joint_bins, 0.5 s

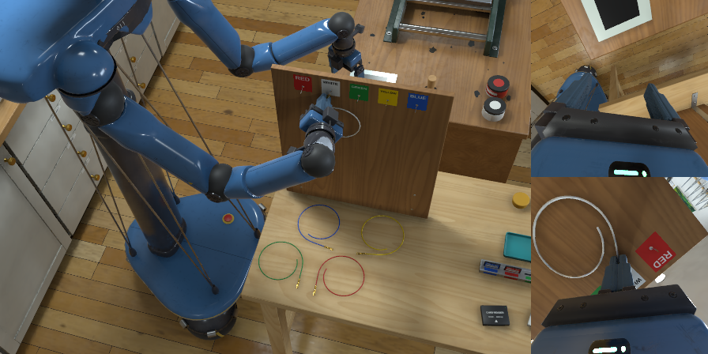R joints -3 38 93 86 -108 -13, 544 21 501, -23 94 -25, -81 -4 59, 4. L joints 22 16 100 0 -111 -139, 505 385 181, 8 2 -100, 88 -47 6, 94. Torso joints 771. Camera 873 -980 1783, -26 49 -83, 94 33 -9

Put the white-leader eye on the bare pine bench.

131 125 141 113 133 70 1 128 128 128 128 128 128 255 128
